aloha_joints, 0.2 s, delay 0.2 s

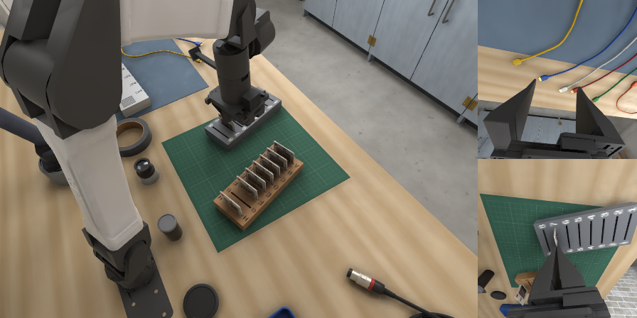R joints 27 15 102 63 90 99, 345 -109 878, 0 0 -100, 96 30 -1, 1. L joints 1 25 78 78 91 1, 397 295 926, -1 2 -100, 1 100 2, 75. Camera 190 -535 1340, 22 55 -81, 87 -48 -9
[0.021, 0.433, 1.357, 1.358, 1.588, 0.016, 1.00, 0.463, 0.265, 1.775, 1.107, 1.572, 1.732, 0.01]

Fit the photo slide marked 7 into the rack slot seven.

[0.021, 0.433, 1.357, 1.358, 1.588, 0.016, 1.00, 0.463, 0.265, 1.786, 1.096, 1.572, 1.732, 0.20]
